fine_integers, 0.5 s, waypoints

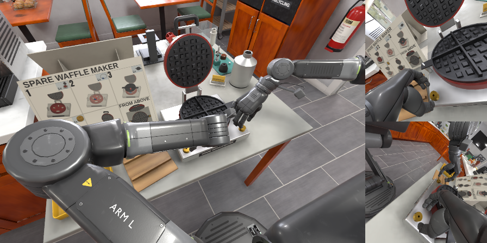R 431 -132 875, 0 -1 -100, -17 99 -1, 37, tips 15 20 125, 24 73 125, 6 73 125, -10 41 66, -22 39 60. L 428 124 876, 0 0 -100, -94 -34 0, 37, tips 15 -21 125, 24 -73 125, 7 -73 125, -10 -40 66, -21 -39 60. Base. Camera 133 266 1394, 59 -25 -77, -39 -92 0
43145,-13209,87510,-2666,31290,-104,3745,1474,2025,12465,2379,7257,12520,611,7285,12510,-978,4074,6616,-2152,3910,5978,42791,12371,87589,-25693,18076,-54,3681,1524,-2105,12459,2415,-7270,12517,651,-7303,12545,-957,-3983,6617,-2143,-3900,5979,0,0,0

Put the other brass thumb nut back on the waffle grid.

43068,-13083,84357,-2803,31275,31,3867,1484,1991,12467,2362,7283,12520,610,7291,12507,-981,4071,6573,-2134,3912,5985,42682,12312,84368,-25707,18073,-16,3644,1535,-2141,12461,2413,-7227,12514,648,-7325,12542,-958,-3983,6626,-2100,-3895,5916,-16,-18,-3
